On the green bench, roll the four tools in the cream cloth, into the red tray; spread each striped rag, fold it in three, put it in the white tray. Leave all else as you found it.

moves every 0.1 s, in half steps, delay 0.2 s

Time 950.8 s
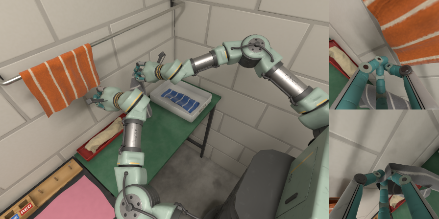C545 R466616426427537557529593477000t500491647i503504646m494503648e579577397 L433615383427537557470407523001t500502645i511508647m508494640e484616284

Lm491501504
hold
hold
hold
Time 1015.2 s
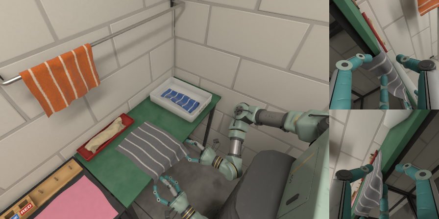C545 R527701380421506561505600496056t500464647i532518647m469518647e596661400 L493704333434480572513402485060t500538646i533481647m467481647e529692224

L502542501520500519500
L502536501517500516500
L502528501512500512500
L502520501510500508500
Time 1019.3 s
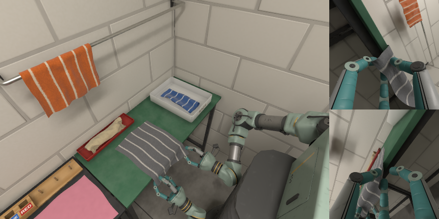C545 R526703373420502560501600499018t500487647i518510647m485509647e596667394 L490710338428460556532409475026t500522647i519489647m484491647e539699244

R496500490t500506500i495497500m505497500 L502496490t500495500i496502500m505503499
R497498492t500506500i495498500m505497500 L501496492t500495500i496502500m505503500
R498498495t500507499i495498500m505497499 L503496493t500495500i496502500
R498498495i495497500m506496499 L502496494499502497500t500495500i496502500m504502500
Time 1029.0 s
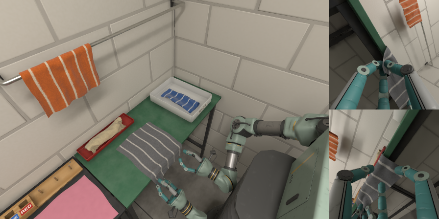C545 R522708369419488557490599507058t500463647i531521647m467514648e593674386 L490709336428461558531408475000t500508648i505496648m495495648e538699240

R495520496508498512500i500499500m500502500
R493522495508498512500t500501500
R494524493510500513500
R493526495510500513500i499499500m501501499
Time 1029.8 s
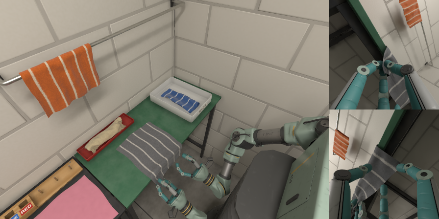C545 R519716368422469554475595518061t500462647i533520647m467519647e592683373 L490709336428461558531408475000t500508648i505496648m495495648e538699240

R494516500508500512500
R492508503507500509500
R491502507502502505500
R487500510
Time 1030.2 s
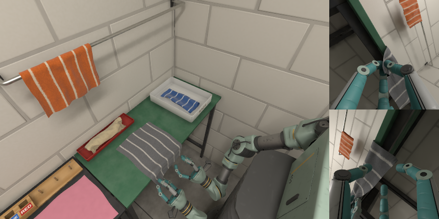C545 R517720367425460552467592523060t500462647i533519647m467519646e592687365 L490709336428461558531408475000t500508648i505496648m495495648e538699240

R486500513500504500500
R483498515
R484498513500504500500
R487498510
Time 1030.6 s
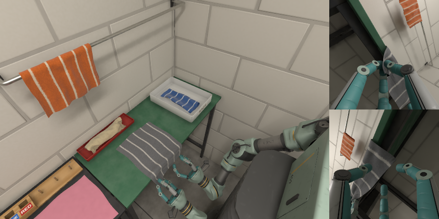C545 R515720369426459553467591524060t500462647i533519647m467519646e590687363 L490709336428461558531408475000t500508648i505496648m495495648e538699240

R491498507500504500500t500505500i497498500m503498500
R496492505t500506500i496497500m504498500
R501484503t500506500i496497500m504498500
R504478502500502500500t500506500i496497500m504498500e493486521
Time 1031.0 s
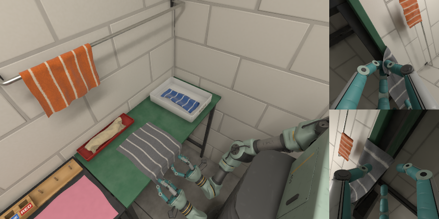C545 R513720371427459554467591524057t500464647i532519647m468518646e589686361 L490709336428461558531408475000t500508648i505496648m495495648e538699240

R506474502500504500500t500506500i496498500m504498500
R507476503t500506500i496498500m504498500
R509478504t500506500i496498500m504498500
R510482502500500500500t500506500i496498500m504498500
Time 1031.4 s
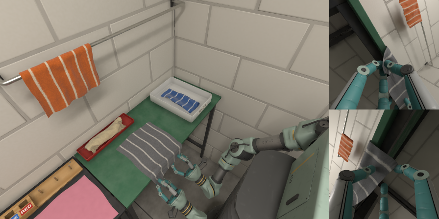C545 R513717371428459556468591525043t500473647i526515646m474516646e588684365 L490709336428461558531408475000t500508648i505496648m495495648e538698240

R510482502t500506500i496498500m504497500
R512486503t500506500i496498500m504497500
R512488503t500506500i496497500m504497500
R513492501t500506500i496497500m504498500
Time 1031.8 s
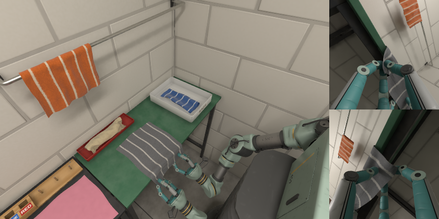C545 R514714372428460556468592525032t500480647i522513646m478513646e589683369 L490709336428461558531408475000t500508648i505496648m495495648e538698240

R513494501t500506500i496497500m504498500
R511496500t500506500i496498500m504498500
R510496502t500506500i496498500m504498500
R510496502t500506499i496498500m504498500
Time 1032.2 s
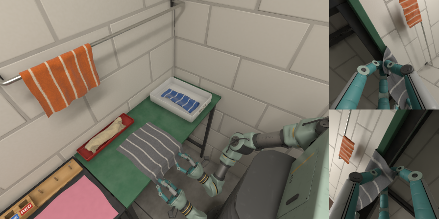C545 R516713372428460556468591525022t500486647i518510647m482511646e591683371 L490709336428461558531408475000t500508648i505496648m495495648e538698240

R510496502500498500500t500506499i496498500m504498500
R509496499498498499500t500505500i496498500m504497500
R507496499t500504500i496497500m504497500
R505496498499498497500t500504500i496497500m504497500
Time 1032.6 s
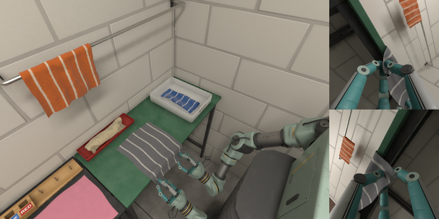C545 R518713373427460556468592524009t500494646i513508647m486508647e592683372 L490709336428461558531408475000t500508648i505496648m495495648e538698240

R504496500t500505500i495497500m504497500
R504496500i494497500m505497500
Rt500503499i493496499m506496499
Rt500502498i492495498m507495498
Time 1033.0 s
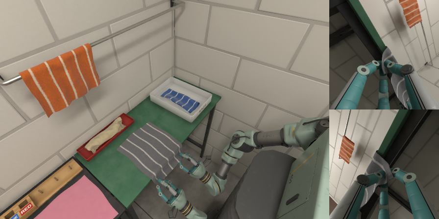C545 R518713373426461555469592524005t500495648i512507648m488507648e592682374 L490709336428461558531408475000t500508648i505496648m495495648e538698240

Rt500505497i495496497m504497497
Rt500518491i481488487m519489488
R503496499t500529481i468481473m532482474
Rt500535473i461476460m539477461
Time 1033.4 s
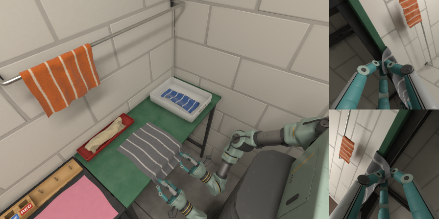C545 R518713373426461555469592523003t500495648i509506649m490506648e592682374 L490709336428461558531408475000t500508648i505496648m495495648e538698240

hold
Rm537477462
Ri467475464
Ri471474466
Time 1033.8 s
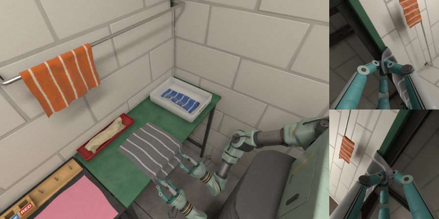C545 R518713372426461555469592523000t500498647i500509645m490502647e592682374 L490709336428461558531408475000t500508648i505496648m495495648e538698240

Ri480474472
Rt500526478i486477478m539489467
Rt500525479i487477479
hold
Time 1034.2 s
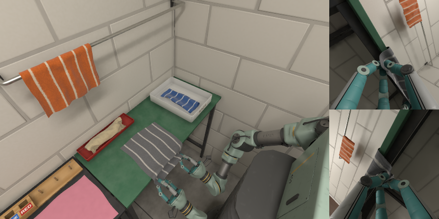C545 R518713372426461555469592523005t500504644i486507637m489493644e592682374 L490709336428461558531408475000t500508648i505496648m495495648e538698240

R503496499 L501496498
R503490497497500497500 L502490496497498497500
R506480496496500494500 L503482497496498494500
R506468496493500491500 L506472496491498490500
R507458494490500487500 L508464497490498487500
R506448496487502484500 L508456497487498484500e491492466
